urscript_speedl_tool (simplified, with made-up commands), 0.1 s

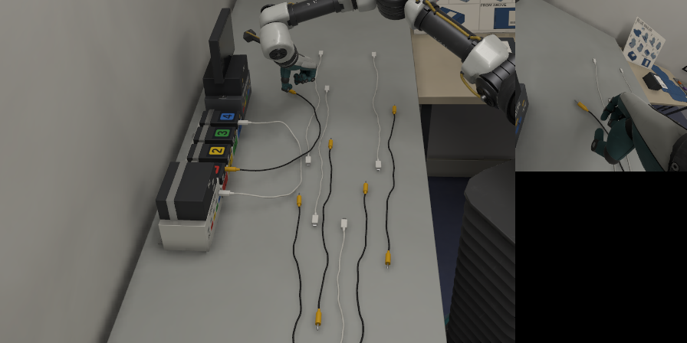R 25 911 1526, -8 100 6, 64 1 77, 8, tips 18 31 107, 18 63 108, 7 44 74, -10 40 66, -21 39 59. Base. Camera 1815, -5 62 79, 100 8 0

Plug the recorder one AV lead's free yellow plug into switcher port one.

speedl(in_tool([0.034, 0.090, 0.089, -0.07, 0.10, 0.31]), a=5)
rq_move(234)
set_thumb([0.000, 0.000, 0.000])
set_index([0.000, 0.000, 0.000])
set_middle([0.000, 0.000, 0.000])
set_ring([0.000, 0.000, 0.000])
set_little([0.000, 0.000, 0.000])
set_base([0.000, 0.000, 0.00])
